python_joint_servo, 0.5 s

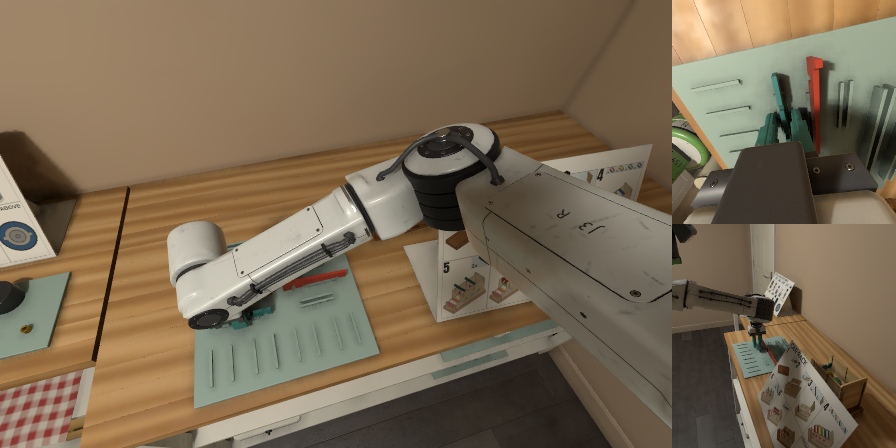R joints 16 74 -113 96 70 -70 7, 795 237 32, 0 0 -100, 98 -18 0, 22. Torso joints 577. Base. Camera 510 163 611, 56 -27 -79, -43 -90 0
arm.servo_j([0.277, 1.284, -1.964, 1.674, 1.225, -1.225, 0.122])
arm.gripper.move(0.022)
torso.move(0.577)
base.move(0.000, 0.000, 0.000)

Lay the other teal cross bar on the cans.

arm.servo_j([0.278, 1.285, -1.963, 1.678, 1.225, -1.227, 0.124])
arm.gripper.move(0.000)
